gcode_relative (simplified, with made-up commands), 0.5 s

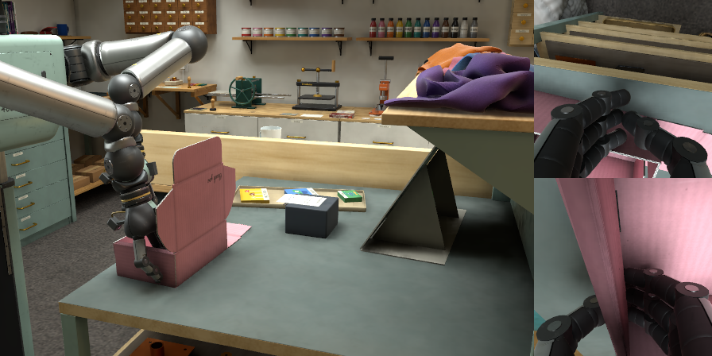R 608 -134 878, 31 0 -95, 0 100 0, 5, tips 0 -13 145, 23 9 143, 0 9 146, -23 9 146. L 451 33 913, 26 -10 -96, -11 99 -13, 0, tips 0 8 142, 23 -2 145, 0 -7 148, -23 -2 145. Base. Camera 1223 -973 1352, -40 88 -26, 91 41 0

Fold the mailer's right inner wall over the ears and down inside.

T1 G91 G1 X0.0 Y6.0 Z1.1 A0.0 B0.0 C0.0 S13.8
T1 M100 (thumb) 0.0 -8.1 1.5
T1 M100 (index) 0.0 8.8 1.9
T1 M100 (middle) 0.0 8.0 0.6
T1 M100 (ring) 0.0 8.8 1.2
T2 M100 (thumb) 0.0 -4.0 0.0
T2 M100 (middle) 0.0 0.8 -1.1
